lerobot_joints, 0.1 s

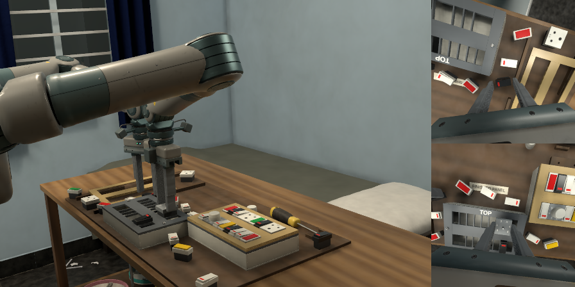R joints 102 21 -114 114 -87 68 91, 508 -56 83, -1 0 -100, -2 -100 0, 43. L joints 94 36 -109 109 -92 73 -83, 565 166 56, 0 0 -100, -40 92 0, 55. Torso joints 664. Base. Camera -80 -1215 544, 53 81 -23, 83 -56 -6
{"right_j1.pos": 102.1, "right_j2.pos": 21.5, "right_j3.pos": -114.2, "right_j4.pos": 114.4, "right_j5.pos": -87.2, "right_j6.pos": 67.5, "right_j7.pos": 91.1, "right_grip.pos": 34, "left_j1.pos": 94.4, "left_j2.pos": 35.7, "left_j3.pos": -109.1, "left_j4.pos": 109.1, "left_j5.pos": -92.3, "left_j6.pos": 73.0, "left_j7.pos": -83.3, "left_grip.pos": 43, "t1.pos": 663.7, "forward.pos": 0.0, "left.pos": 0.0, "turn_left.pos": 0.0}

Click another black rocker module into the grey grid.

{"right_j1.pos": 100.1, "right_j2.pos": 21.0, "right_j3.pos": -115.7, "right_j4.pos": 113.8, "right_j5.pos": -89.8, "right_j6.pos": 66.0, "right_j7.pos": 91.8, "right_grip.pos": 27, "left_j1.pos": 93.2, "left_j2.pos": 35.5, "left_j3.pos": -109.6, "left_j4.pos": 108.3, "left_j5.pos": -93.3, "left_j6.pos": 72.2, "left_j7.pos": -83.5, "left_grip.pos": 43, "t1.pos": 663.3, "forward.pos": 0.0, "left.pos": -0.1, "turn_left.pos": 0.0}
